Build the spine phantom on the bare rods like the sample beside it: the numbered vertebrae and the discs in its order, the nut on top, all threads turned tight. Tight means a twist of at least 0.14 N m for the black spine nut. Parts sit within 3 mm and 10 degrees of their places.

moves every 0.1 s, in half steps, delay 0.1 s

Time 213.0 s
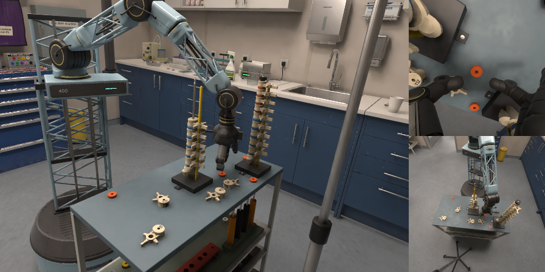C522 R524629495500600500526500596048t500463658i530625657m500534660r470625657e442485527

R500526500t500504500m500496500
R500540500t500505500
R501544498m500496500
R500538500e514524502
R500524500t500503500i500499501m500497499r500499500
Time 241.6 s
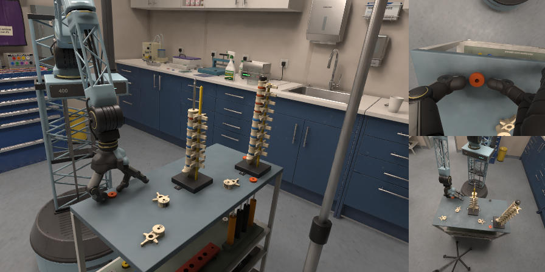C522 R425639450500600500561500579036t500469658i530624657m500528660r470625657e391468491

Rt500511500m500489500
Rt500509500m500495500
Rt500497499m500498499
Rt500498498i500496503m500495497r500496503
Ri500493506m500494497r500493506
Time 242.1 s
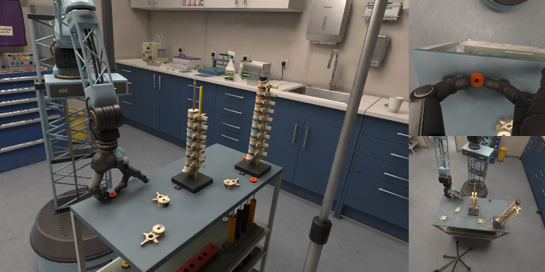C522 R425639450500600500562500579024t500475659i530624657m500522661r470625657e391468491

Rt500502498i500492506m500494498r500493506
Rt500504499i500492506r500492506
Ri500492506r500492506
R500498500i500493505r500492506
R500498500i500492505r500492505
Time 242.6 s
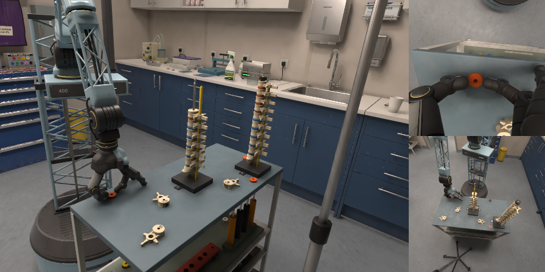C522 R425639450500600500561500579024t500473658i530613666m500520660r470613666e391468491

R500496500i500492505r500492505
R500494500
R500490500i500494504r500493504
R500482500i500494503r500494503
R500470500
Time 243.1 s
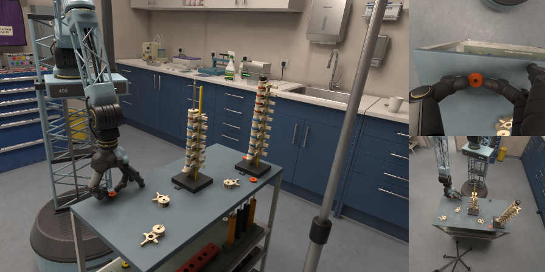C522 R425637450500600500562500579024t500473658i530603672m500520660r470603672e390466492

R499460502
R500462500e492472518
R500470500e495478515
R500484500e497490510
Re497496503
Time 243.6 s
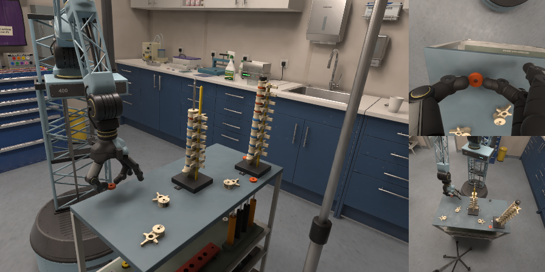C522 R425629450500600500561500579024t500473658i530600674m500520660r470601673e388461495

hold
hold
R500488500
R500470500
R502442501
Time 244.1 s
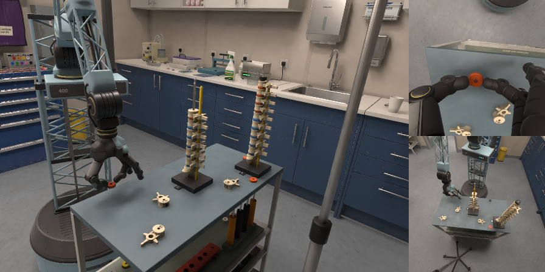C522 R425627450500600500562500579024t500473658i530600674m500520660r470601673e387459497

R505418504
R510396507501500498500
R515386513e472434562
R522384517499500497500
R531386522
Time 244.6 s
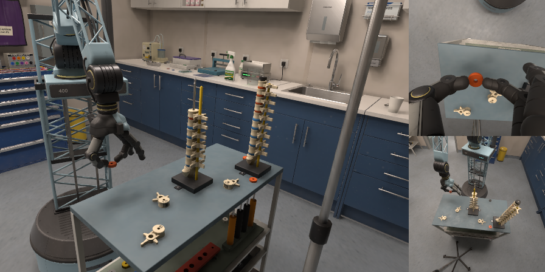C522 R427603452501600500562500579024t500473658i530600674m500520660r470601673e380444510

R536388524
R541390524500500500500
R546394527
R549396531501500498500
R552396527
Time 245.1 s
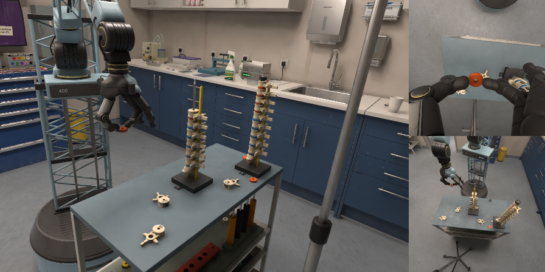C522 R438575459502600498561500579024t500473658i530600673m500520660r470601673e376432527

R553396525
R557398525500498500500
R558400523500496500500
R562402522501496503500
R566404523501496503500
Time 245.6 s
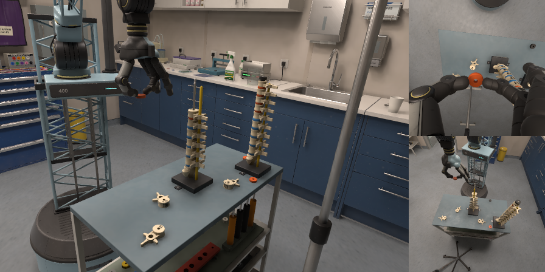C522 R452549465503600498560500580024t500473658i530600673m500520660r470601673e375427536

R575410528501496503500
R581418530504496501500
R590436533504496501500
R597456538501496503500
R602486543501496503500
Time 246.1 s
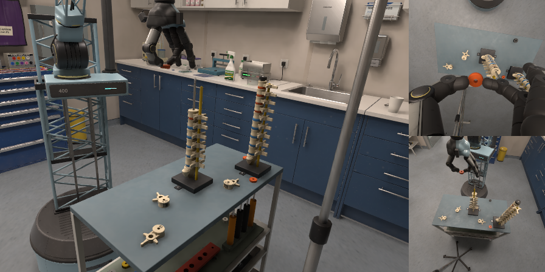C522 R472528472501600500558499582024t500473658i530600673m500520660r470601673e383429537

R595514543
R570540531
R544550520500500500500
R518544510
R506532502
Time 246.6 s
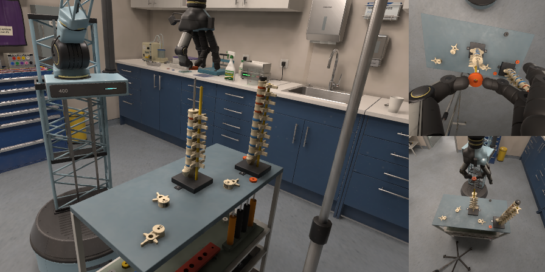C522 R491534481499600500556500583024t500473658i530600673m500520660r470601673e394436534

R498516499
hold
R500500500
hold
hold
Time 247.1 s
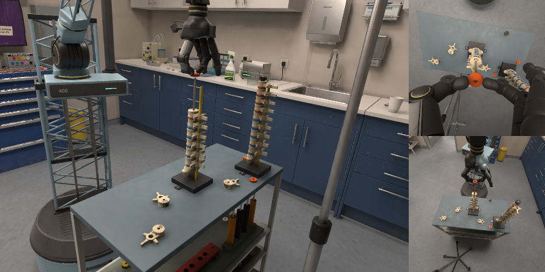C522 R491537481500600500556500583024t500473658i530600673m500520660r470601673e395436533

R500504500504500501500
R500508500
R501512498504500501500
R498510499
R498510499
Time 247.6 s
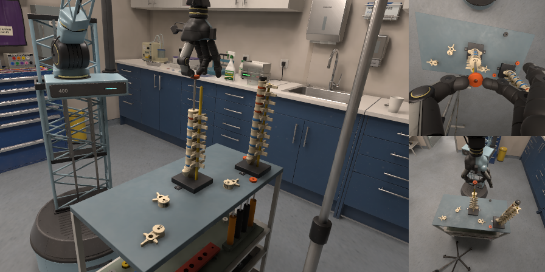C522 R491539481499600503556498583024t500473658i530600673m500520660r470601673e396437532

R500510500
R500510500t500504498m500495499
R500508500
hold
hold
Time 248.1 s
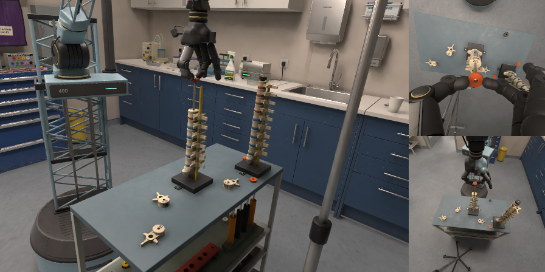C522 R491541481499600503556498583023t500474658i530600673m500520661r470601673e396437531

R500500500
hold
R500502500
R500512500
R498526499e510504503
R498548499e515508499
R500566500e516514488
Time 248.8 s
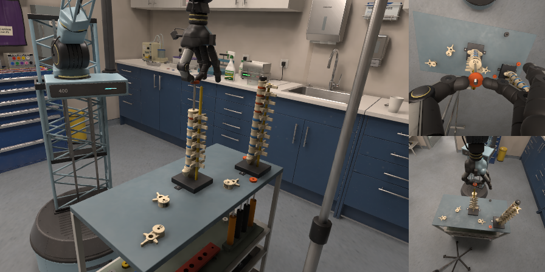C522 R491545480499600503556498583023t500474658i530600673m500521661r470601673e398438531

R500574500
R500572500
R499558502
R499546502
R498532499
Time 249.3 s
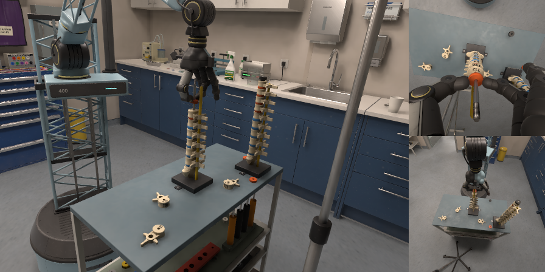C522 R491562481499600503556498583023t500474658i530600673m500521661r470601673e402443527

R500520500
R500508500
hold
Rm500494497
hold
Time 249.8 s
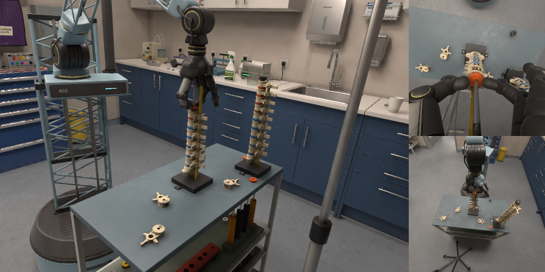C522 R491566481499600503556498583023t500474658i530600673m500520661r470601673e402443527

Rt500503499m500495498
R500502500t500501499m500498499
Rt500499500m500501500
R500502500
Rt500498500m500502500
Rt500497500i500509495m500505500r500509495
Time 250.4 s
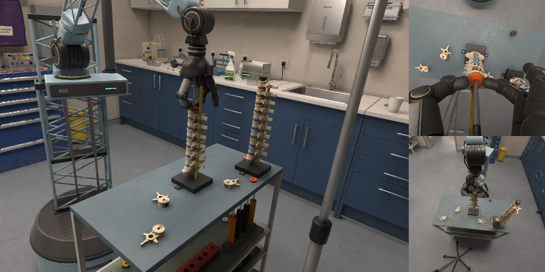C522 R491566481499600503556498583025t500473658i530600673m500521661r470601673e402444527

R497498501t500494500i500514492m500508499r500515491
R492490504t500491501i500515491m500510499r500516490
R487480506t500491502i500513491m500509499r500514490
R486464510499500502500t500494501i500511492r500510492
R491450508501500503500t500498500i500509493
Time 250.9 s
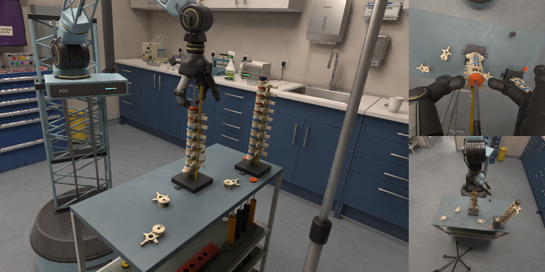C522 R489562482499600502556499583046t500464659i530619662m500533660r470621660e400441528

R518444491503500503500t500500499r500504497
R545450466504500506500
R567468442504500508500
R577486430506500508500
R572508427506498508500r500502498e584594456
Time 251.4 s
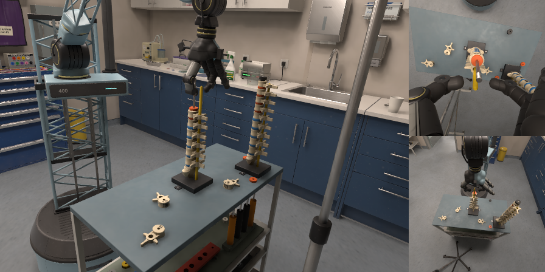C522 R501551473494600506556499583047t500463658i530624657m500534660r470623659e409450522

R561530427504496508500r500502498
R552544437502492507500
R539554452505482510500
R529560469506470513500r500503497
R527566481508464515500
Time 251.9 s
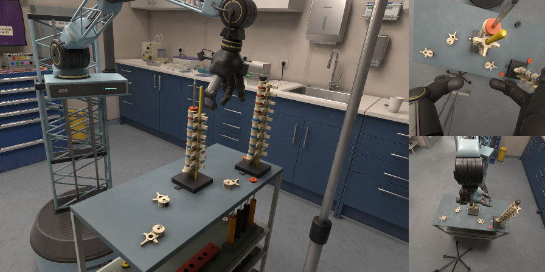C522 R513562459484598510546498589047t500463658i530624657m500534660r470623659e427477512

R523564495507464519500
R519566500506464521500
R518568508506462521500
R521580519503454522500
R524592529501448523500
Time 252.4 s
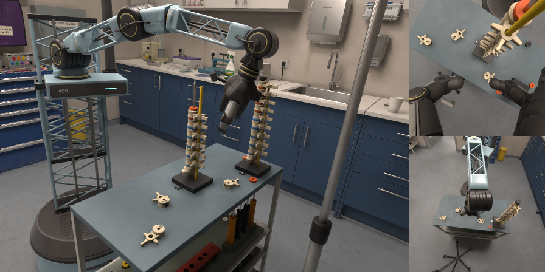C522 R518579459465593507513497599047t500463658i530624657m500534660r470622659e443507513

R524592535500448515500
R522584535499452502500
R517578531500452494500
R520588536501448492500
R524600537502444492500
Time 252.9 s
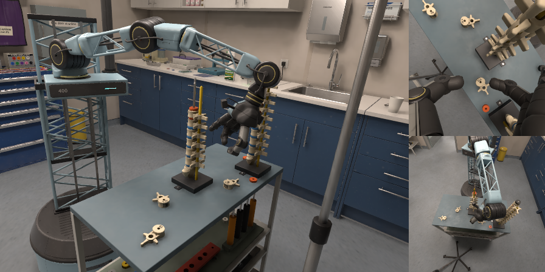C522 R524602467461592490468497595047t500463658i530624657m500534660r470622659e449509520

R521602534502446492500
R515596526502456492500
R512586516502474494500
R506568508502488494500
R501546503501496496500
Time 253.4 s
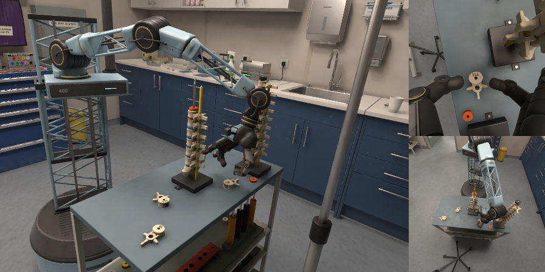C522 R528625473470593480440497580047t500463658i530624657m500534660r470622659e451512522

R500522500
R500510500
hold
hold
hold
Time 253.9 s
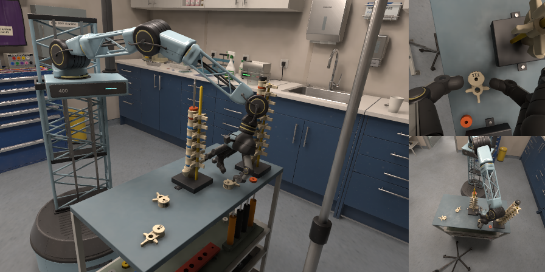C522 R528628473471594481439498579047t500463658i530624657m500534660r470622659e451513522

hold
R500512500
R500528500
R500542500
R500544500
R497536501
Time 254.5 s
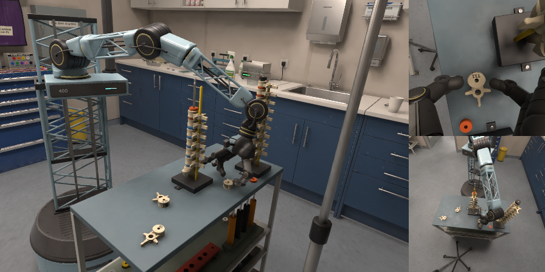C522 R528634472471594481439497579047t500463658i530624657m500534660r470622659e452519522

R498524499
hold
R500502500
R500500500r500502498
Rr500503497
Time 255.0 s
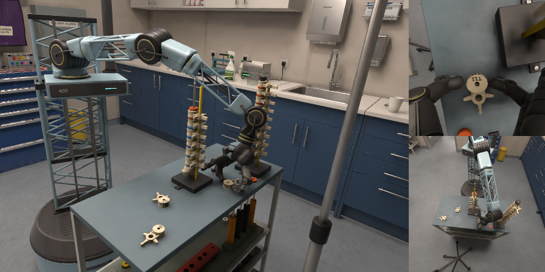C522 R528638472471594481439497579047t500463658i530624657m500534660r470622659e452521521

Rt500501500m500498500r500502498
Rt500504500m500495500
Rt500508500m500491500
Rt500510500m500495500
Rt500506500m500495500
Rt500500499m500498499
Rt500500498i500497502m500494497r500499500
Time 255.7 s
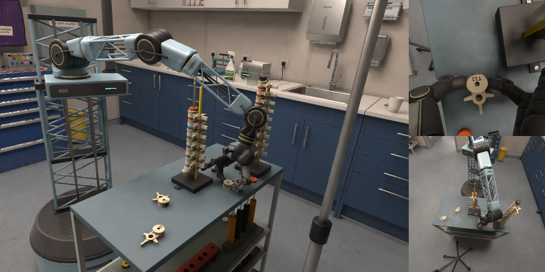C522 R528638472471594481439497579036t500470659i530624657m500529661r470622659e452521521

Rt500502498i500493506m500491496r500495504
Ri500493506m500493497r500492506
R501496498t500505499i500492506m500493498r500491507
R501492498i500492506r500492506
R501484498i500492506r500493505
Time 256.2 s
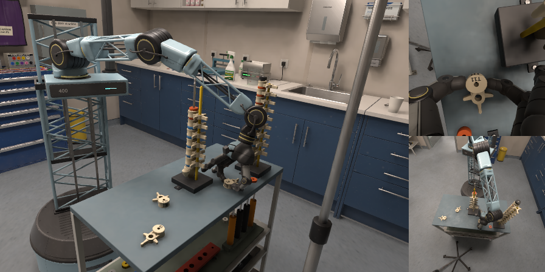C522 R528637473470594482439496579035t500469658i530614666m500527660r470613666e452521521

R498474499t500504498i500492505
R498462499i500492505r500498501
R500456500
R500466500i500493504r500503498
R500478500
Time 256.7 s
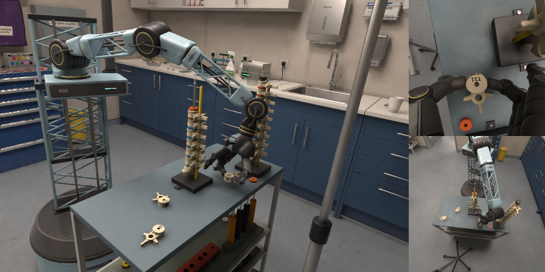C522 R528629473471594481439498579035t500469658i530604672m500527660r470603673e451514522

hold
Ri500497501
hold
Ri500497501
R500496500i500496501
R500484500500502500500
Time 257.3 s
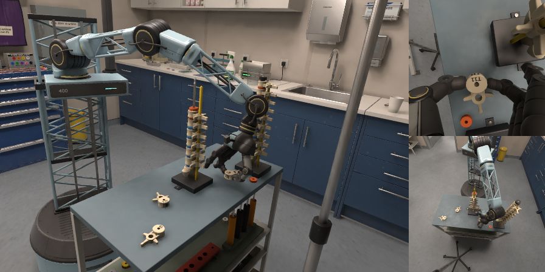C522 R528628473471594481439498579035t500469658i530597675m500527660r470604673e451513522

R500466500500504500500
R497436501503510499500
R497408503503516499500
R493386508503528499500
R493380517503540497500
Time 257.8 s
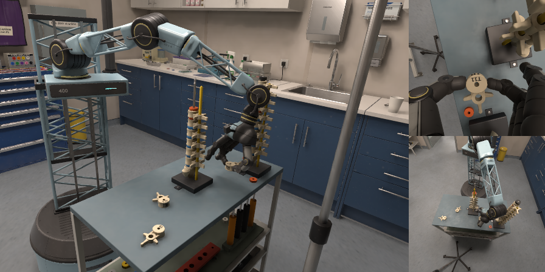C522 R527613473470594484447497585035t500469658i530594676m500527660r470604673e448503522

R489380520504546495500
R485380520502548494500
R484380518502550494500
R485380514503550497500
R483380507503550497500
